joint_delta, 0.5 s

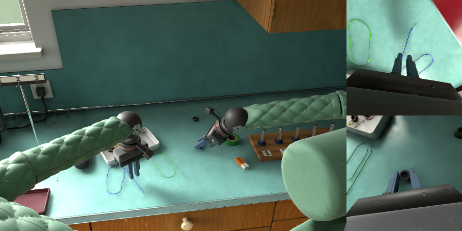R joints 94 40 -104 109 -113 39 31, 823 -18 18, 44 50 -75, 75 -66 0, 28. L joints 100 55 -104 114 93 -82 77, 706 268 40, -1 0 -100, -33 94 0, 13. Torso joints 630. Camera -200 372 889, 80 -22 -56, -28 -96 -2

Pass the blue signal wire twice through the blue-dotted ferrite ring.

R537495516512607528481472 L484496485493478523506500
